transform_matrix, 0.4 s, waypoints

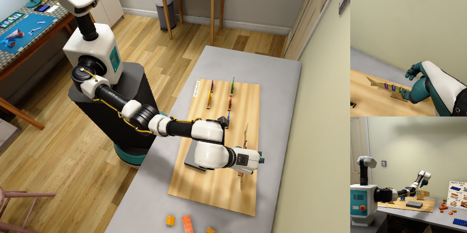R 728 -406 197, 13 43 -89, 98 -16 6, 35, tips 15 22 125, 24 72 125, 6 72 125, -10 40 66, -21 39 60. Base. Camera 605 -672 864, -20 51 -84, 98 16 -14
matrix: 0.121 0.985 0.125 0.728 0.889 -0.163 0.428 -0.406 0.442 0.060 -0.895 0.197; gripper: 0.035; thumb: 0.015 0.022 0.125; index: 0.024 0.072 0.125; middle: 0.006 0.072 0.125; ring: -0.010 0.040 0.066; little: -0.021 0.039 0.060
base: 0.000 0.000 0.000

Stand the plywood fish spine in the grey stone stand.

matrix: 0.121 0.985 0.125 0.728 0.889 -0.163 0.429 -0.404 0.443 0.060 -0.895 0.192; gripper: 0.030; thumb: 0.015 0.026 0.125; index: 0.024 0.069 0.125; middle: 0.006 0.069 0.125; ring: -0.010 0.040 0.065
